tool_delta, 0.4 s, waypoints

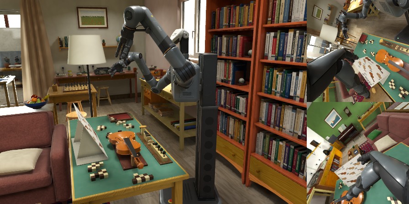R -264 199 1779, 10 32 -94, -95 30 0, 96, tips 17 -13 122, 29 106 124, 6 107 125, -18 107 121. L -157 77 1246, -35 92 -16, 14 -12 -98, 96, tips 17 13 122, 29 -106 123, 6 -107 125, -18 -107 121. Camera 661, -1 25 97, 100 2 0

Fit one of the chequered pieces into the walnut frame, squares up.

R500500500 L496512512499506496500t500500500m500500500r500500500
